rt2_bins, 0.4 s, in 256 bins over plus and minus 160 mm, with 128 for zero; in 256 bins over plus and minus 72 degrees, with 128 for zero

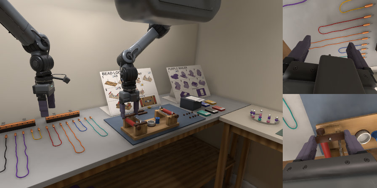R 282 -35 98, -1 0 -100, 0 -100 0, 69. L 390 324 160, 0 0 -100, 91 -41 0, 94. Base. Camera -459 417 457, 78 -56 -28, -57 -82 2

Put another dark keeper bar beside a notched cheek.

0 128 128 123 128 128 128 85 128 128 128 128 128 128 0 128 128 128
